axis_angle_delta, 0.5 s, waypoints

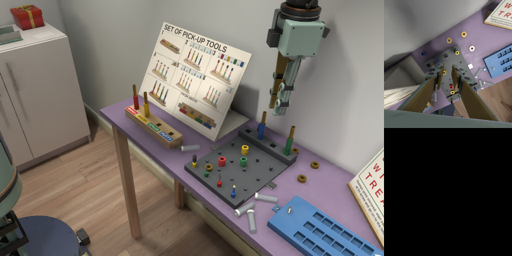R 740 -583 184, -2 2 -100, -61 -79 0, 25. Camera 74 -961 637, 54 59 -59, 74 -67 1

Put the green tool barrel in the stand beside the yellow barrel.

position: 2.3 -4.8 -3.1; rotation: -0.73 -0.68 -0.09 1.4
